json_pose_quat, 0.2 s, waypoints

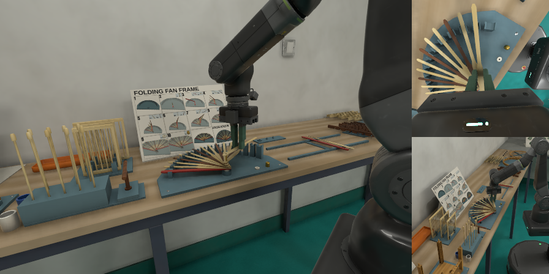R 445 -49 74, 0 -1 -100, -100 -9 0, 13. Base. Camera 97 425 266, 70 -67 -27, -70 -71 -6
{"arm": {"position": [0.445, -0.049, 0.074], "rotation": [0.005, 0.740, -0.673, 0.003], "gripper": 0.013}, "base": [0.000, 0.000, 0.000]}

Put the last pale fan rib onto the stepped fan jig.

{"arm": {"position": [0.445, -0.049, 0.063], "gripper": 0.009}}
